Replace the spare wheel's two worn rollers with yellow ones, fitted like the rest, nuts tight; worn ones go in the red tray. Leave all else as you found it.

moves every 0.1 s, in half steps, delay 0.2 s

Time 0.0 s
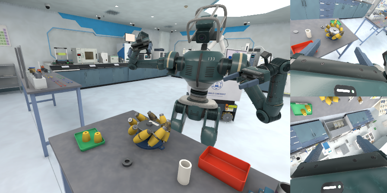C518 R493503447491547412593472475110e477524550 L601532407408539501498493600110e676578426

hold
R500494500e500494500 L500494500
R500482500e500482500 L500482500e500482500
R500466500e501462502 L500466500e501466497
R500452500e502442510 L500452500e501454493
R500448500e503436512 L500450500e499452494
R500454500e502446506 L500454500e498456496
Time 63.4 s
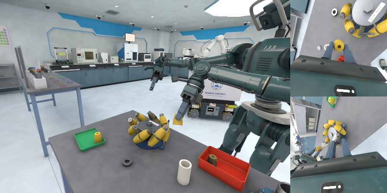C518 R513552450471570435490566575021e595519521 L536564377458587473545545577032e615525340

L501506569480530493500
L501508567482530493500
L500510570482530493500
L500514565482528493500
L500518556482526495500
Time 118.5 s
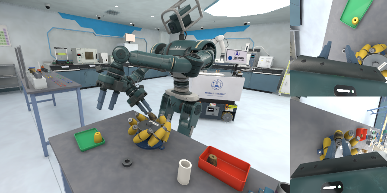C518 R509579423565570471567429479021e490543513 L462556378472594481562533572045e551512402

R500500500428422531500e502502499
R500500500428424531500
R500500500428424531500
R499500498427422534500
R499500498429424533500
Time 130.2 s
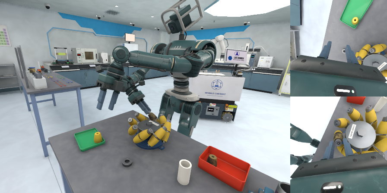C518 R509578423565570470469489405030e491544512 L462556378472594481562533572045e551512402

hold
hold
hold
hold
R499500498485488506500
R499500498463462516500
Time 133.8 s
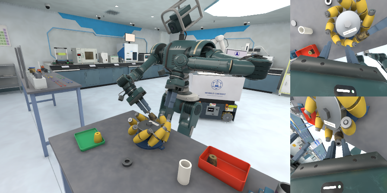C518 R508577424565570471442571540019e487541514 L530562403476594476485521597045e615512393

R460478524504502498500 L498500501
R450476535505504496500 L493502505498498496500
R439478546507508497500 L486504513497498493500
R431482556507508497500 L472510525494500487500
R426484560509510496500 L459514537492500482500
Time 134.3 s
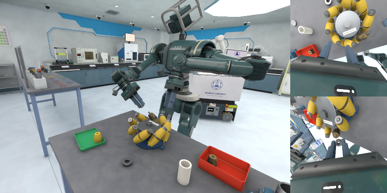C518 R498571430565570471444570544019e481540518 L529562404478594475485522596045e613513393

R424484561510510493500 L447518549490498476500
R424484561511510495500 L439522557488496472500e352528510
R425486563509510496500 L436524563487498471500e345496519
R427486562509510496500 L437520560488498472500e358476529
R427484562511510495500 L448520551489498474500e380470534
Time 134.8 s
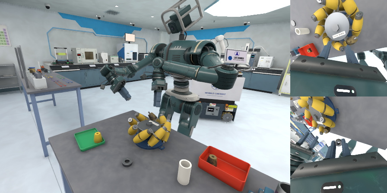C518 R477567447565570471452568555019e471538531 L516567416498594467489533594045e584523393

R428484560509510496500 L459522542492498477500e403474538
R437488551507508497500 L474520526495498485500e438482529
R447488543507506497500 L487516516497500493500e468488516
R464492528506504498500 L499512507499500498500e487490506
R479496518504504498500 L502508499e499490498
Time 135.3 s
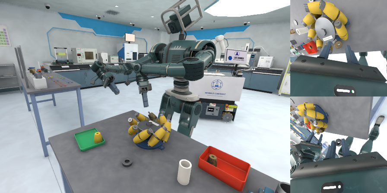C518 R458563463565570470460565565019e465534541 L504572427518589459496543590045e554516401

R491498508
L502500499
hold
hold
hold
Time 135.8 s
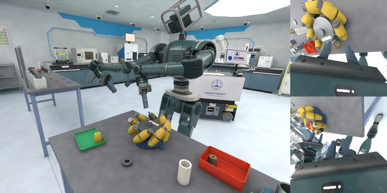C518 R454562466565570471462564567019e463532542 L505574428518589459496543590045e552515402

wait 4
R499502498 L503500501
hold
R500500500 L500502500
hold
hold
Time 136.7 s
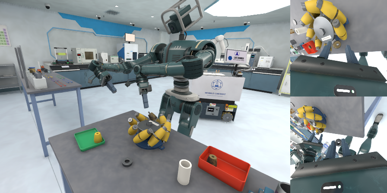C518 R454562466565570471462564567019e464532542 L505574428518589459496543590045e552515402

L504504498
L507508495e503490497
L513516490502500499500e508482492
L519524488e511482491
L525530487e515484489
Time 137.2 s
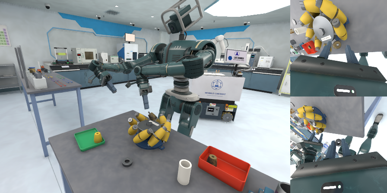C518 R454562466565570471462564567019e463532542 L506575427518589459496542590045e553514401

L525528487e516496491
L523526488e519504489
L520522491
L513514494
L507508497
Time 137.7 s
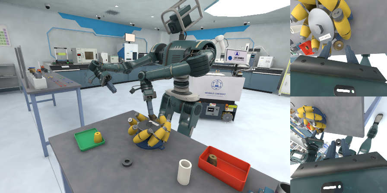C518 R454562466565570471462564567019e463532542 L512583423518590460496542591045e557512399

L504504498
hold
hold
L500500500500500500480
hold
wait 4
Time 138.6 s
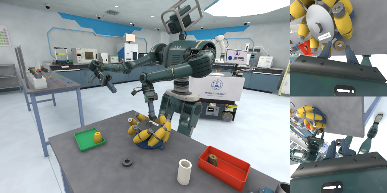C518 R454562466565570471462564567019e463532542 L514584423518590460496542591045e559512398

hold
hold
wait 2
L496496502
L491490504
L483482507
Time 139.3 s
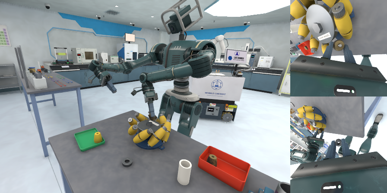C518 R454562466565570471462564567019e463532542 L514584423518590460496542591033e559512398

L476474510
L470466515
L467462514
L472460510499498503500e475470513
L482458503500494504500e487460506
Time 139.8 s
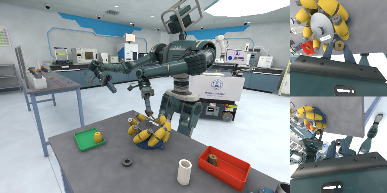C518 R454562466565570471462564567019e463532542 L508578426518590460496542591033e554510400

L504454483497488508500e511460491
L523456468496484511500
L544458451493478514500
L559460440493474518500
L567468434493474518500
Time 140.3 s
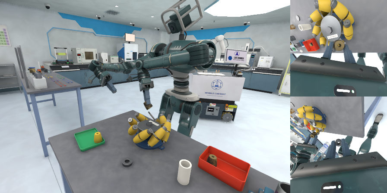C518 R454562466565570471462564567019e464532542 L507567423516590459487543589033e555501399

L571476428493472518500
L571486428495472518500
L570490431495474519500
L572496430493474520500
L573498427493472520500
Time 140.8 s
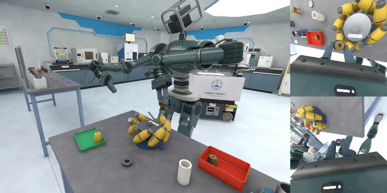C518 R454562466565570471462564567019e463532542 L525560404511590457457543579033e583499390

L571500428495472519500
L571500428495474519500
L571502428495474519500
L571502428495472519500
L570506431495474519500
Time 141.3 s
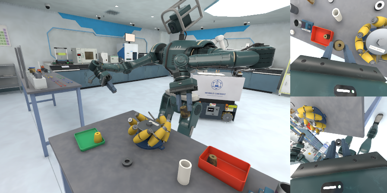C518 R454562466565570471462564567019e463532542 L546559382504589455428534561033e614502392

L571514428496474521500
L570524431496472521500
L566534435498474520500
L562546436498474520500e541506535
L556556443498474520500e529508527
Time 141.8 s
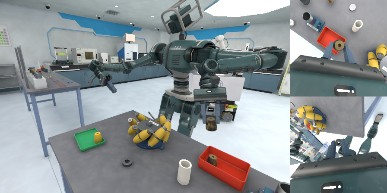C518 R454562466565570471462564567019e463532542 L565563363499588452410520539033e637503403

L547562452498476520500
L540564461499478518500
L529558472499484513500
L519548483499490509500
L508530492
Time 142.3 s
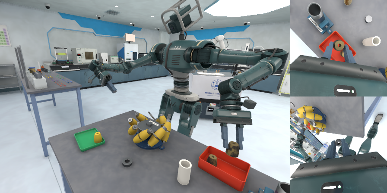C518 R454562466565570471462564567019e463532542 L578579349494587451402503517033e644504409

L501516497
hold
hold
hold
L500500500
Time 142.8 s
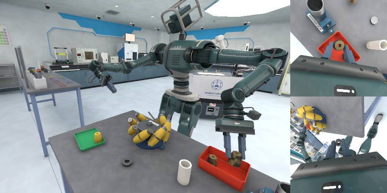C518 R454562466565570471462564567019e463532542 L580585348493587451401500515033e643504408

hold
L498506501
L498514501
L498528501502498499500
L498542501
L498546501502500499500
L498546501
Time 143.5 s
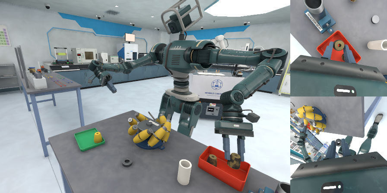C518 R454562466565570471462564567019e463532542 L580589348493587451401500514033e641504406

L498536501
L500524500
L502514499
L500508500
hold
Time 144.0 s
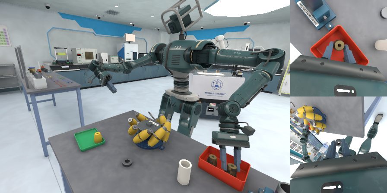C518 R454562466565570471462564567019e463532542 L579599348494587452401500514033e635505402

hold
hold
L500502500500500500511
hold
hold
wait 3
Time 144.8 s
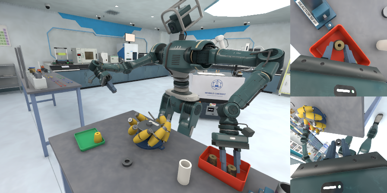C518 R454562466565570471462564567019e463532542 L579600348494587452401501514033e634505401

hold
hold
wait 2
L500490500
L500478500
L494460502500502500500
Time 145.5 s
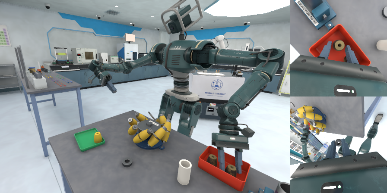C518 R454562466565570471462564567019e463532542 L579601348494588452401501514044e634505401

L485444506502504499510
L472432512502508499500
L457426516502512499500
L439428520502516499500
L426434525504520498500
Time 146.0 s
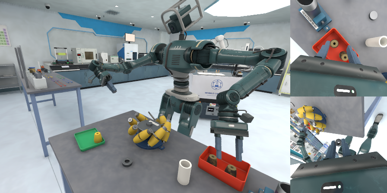C518 R454562466565570471462564567019e463532542 L575586350492588453402501519054e639504405

L417444529504520500500
L411456532503520501500
L405470532502520499500
L401482534502520499500
Re500500500 L399490535500518500500e428492466
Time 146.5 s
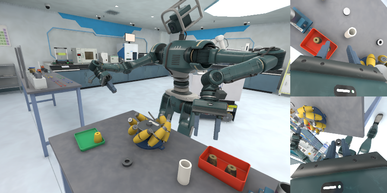C518 R454562466565570471462564567019e463532542 L553571357484589457407500536054e634504401

L401496534500518500500
L398494535501520502500
L400500536503520501500
L398500537500520500500
L399500535498520501500
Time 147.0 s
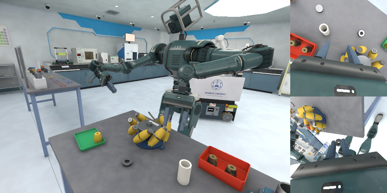C518 R454562466565570471462564567019e463532542 L525569367476590462415500553054e614502392

L398498535499520503500
L400498536501520502500e417494499
L398500537501520502500e412496503
L399500535499520503500e414502509
L398502537497520503500e417502514
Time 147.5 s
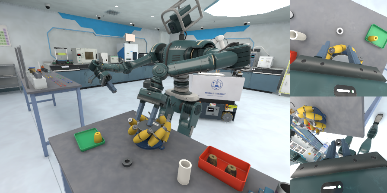C518 R454562466565570471462564567019e463532542 L498569378469589468427499568054e590501389

L400504536496520502500
L401510534498520501500
L403520533499520503500
L408530533498520505500
L411540532497520503500
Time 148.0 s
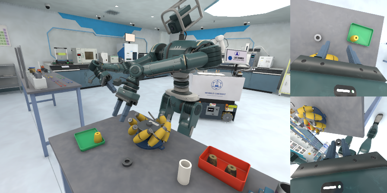C518 R454562466565570471462564567019e463532542 L470571388462589473441500581054e566503394

L420548528497518503500
L433550522497514503500
L454548514497510503500
L473538507496508502500
L490526502498504501500
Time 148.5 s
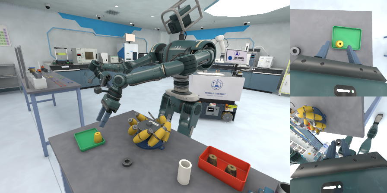C518 R454562466565570471462564567019e463532542 L449583396456587478455500589054e546512406

L498514501
L502506499
hold
hold
hold
